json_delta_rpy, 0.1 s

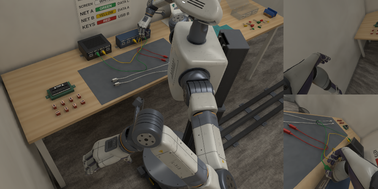R 200 -682 64, 1 1 -100, 64 77 1, 22, tips 15 28 124, 24 65 125, 7 65 125, -10 40 67, -21 39 60. L 397 482 429, 0 0 -100, -100 0 0, 96, tips 15 12 123, 21 -106 124, 4 -106 125, -13 -107 122, -28 -104 102. Base. Camera 344 806 1097, -7 -66 -75, -100 5 4

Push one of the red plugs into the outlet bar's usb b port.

{"right": {"position": {"x": -4.8, "y": 8.7, "z": 12.0}, "grip": 0.17, "thumb": {"thumb_x": -0.2, "thumb_y": 5.0, "thumb_z": 0.0}, "index": {"index_x": 0.0, "index_y": -3.1, "index_z": 0.0}, "middle": {"middle_x": -0.2, "middle_y": -4.8, "middle_z": 0.0}}}
